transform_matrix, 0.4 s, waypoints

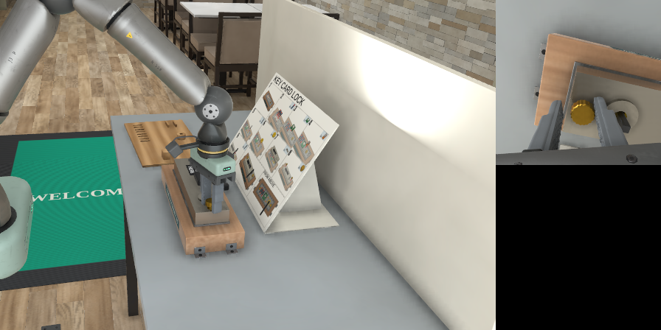R 530 -105 93, 2 0 -100, -31 95 -1, 33. Base. Camera 285 -1063 656, 29 86 -43, 96 -29 6
matrix: -0.950 -0.311 0.015 0.530 -0.311 0.950 -0.004 -0.105 -0.013 -0.009 -1.000 0.093; gripper: 0.033
base: 0.000 0.000 0.000

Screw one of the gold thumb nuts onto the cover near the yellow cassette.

matrix: -0.948 -0.317 0.012 0.529 -0.317 0.949 0.001 -0.100 -0.011 -0.003 -1.000 0.101; gripper: 0.034
